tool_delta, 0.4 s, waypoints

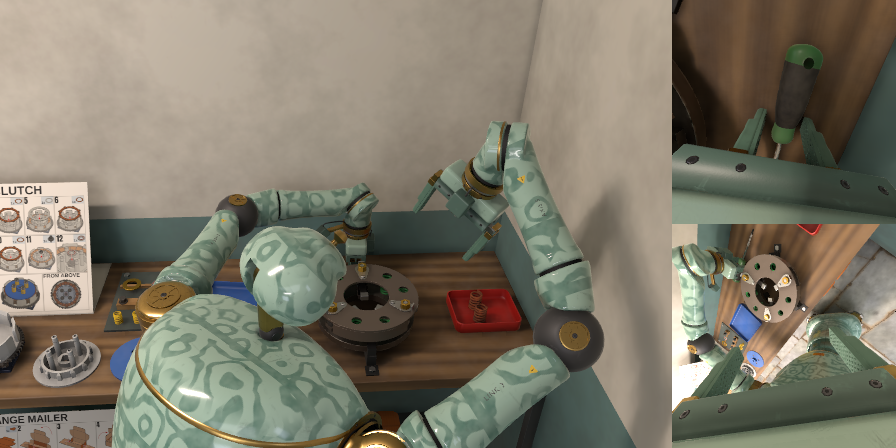R 200 614 923, -31 90 29, 69 43 -59, 110. L 58 978 1268, -4 100 0, -1 0 100, 44. Base. Camera 991, 1 55 84, 100 -2 0

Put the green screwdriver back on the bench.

R500500500500500500500 L500500433 B500500500
